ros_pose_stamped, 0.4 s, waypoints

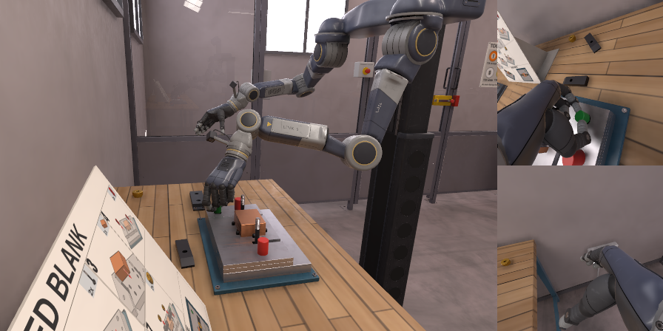R 520 -331 987, 35 51 -79, 82 -57 -1, 96, tips 15 -12 123, 21 106 124, 4 106 125, -13 107 122, -28 104 102. L 569 202 876, 0 0 -100, -70 -71 0, 6, tips 18 -31 107, 19 -61 109, 6 -45 63, -10 -43 56, -22 -42 51. Base. Camera 692 967 1212, -24 -93 -27, -97 24 3
right_pose: {position: {x: 0.5202, y: -0.3311, z: 0.9868}, orientation: {x: -0.839, y: -0.435, z: -0.289, w: 0.153}}
right_gripper: {position: 0.0960}
right_thumb: {thumb_x: 0.0150, thumb_y: -0.0120, thumb_z: 0.1231}
right_index: {index_x: 0.0211, index_y: 0.1057, index_z: 0.1242}
right_middle: {middle_x: 0.0040, middle_y: 0.1062, middle_z: 0.1253}
right_ring: {ring_x: -0.0125, ring_y: 0.1067, ring_z: 0.1216}
right_little: {little_x: -0.0281, little_y: 0.1044, little_z: 0.1022}
left_pose: {position: {x: 0.5693, y: 0.2019, z: 0.8756}, orientation: {x: 0.925, y: -0.379, z: 0.000, w: 0.001}}
left_gripper: {position: 0.0064}
left_thumb: {thumb_x: 0.0180, thumb_y: -0.0313, thumb_z: 0.1066}
left_index: {index_x: 0.0187, index_y: -0.0607, index_z: 0.1088}
left_middle: {middle_x: 0.0062, middle_y: -0.0448, middle_z: 0.0632}
left_ring: {ring_x: -0.0098, ring_y: -0.0427, ring_z: 0.0563}
left_little: {little_x: -0.0219, little_y: -0.0415, little_z: 0.0514}
base: {forward: 0.0000, left: 0.0000, turn_left: 0.000}

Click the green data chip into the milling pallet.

right_pose: {position: {x: 0.5198, y: -0.3312, z: 0.9870}, orientation: {x: -0.839, y: -0.435, z: -0.289, w: 0.153}}
right_thumb: {thumb_x: 0.0149, thumb_y: -0.0119, thumb_z: 0.1231}
right_ring: {ring_x: -0.0126, ring_y: 0.1067, ring_z: 0.1216}
left_pose: {position: {x: 0.5693, y: 0.2019, z: 0.8696}, orientation: {x: 0.928, y: -0.373, z: 0.001, w: 0.000}}
left_gripper: {position: 0.0000}
left_thumb: {thumb_x: 0.0200, thumb_y: -0.0489, thumb_z: 0.0968}
left_index: {index_x: 0.0219, index_y: -0.0410, index_z: 0.0960}
left_middle: {middle_x: 0.0062, middle_y: -0.0448, middle_z: 0.0631}
left_ring: {ring_x: -0.0099, ring_y: -0.0424, ring_z: 0.0567}
left_little: {little_x: -0.0216, little_y: -0.0415, little_z: 0.0514}
base: {forward: 0.0003, left: -0.0001, turn_left: 0.000}
